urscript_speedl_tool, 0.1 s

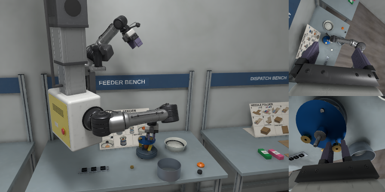R 62 761 1475, 0 100 0, 100 0 -4, 24. L -49 119 1525, 59 80 8, 40 -20 -90, 94. Base. Camera 922, 0 29 96, 100 -2 0

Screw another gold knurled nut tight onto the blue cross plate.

speedl(in_tool([0.001, 0.000, 0.039, 0.00, 0.00, 0.00]), a=5) # right
rq_move(254) # right
speedl(in_tool([0.000, 0.000, 0.000, 0.00, 0.00, 0.00]), a=5) # left
rq_move(0) # left
set_base([0.000, 0.000, 0.00])
